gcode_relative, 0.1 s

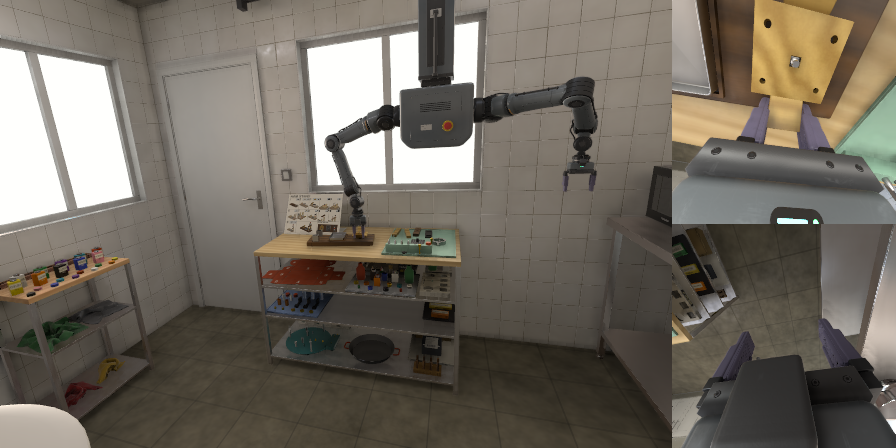R 100 -639 338, 0 0 -100, 0 -100 0, 94. L 116 450 64, 0 -1 -100, 16 -99 1, 40. Base. Camera -1780 -101 655, 91 33 -25, 33 -94 -7

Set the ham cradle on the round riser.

T2 G91 G1 X0.0 Y0.0 Z0.0 A0.0 B0.0 C0.0 S50.3
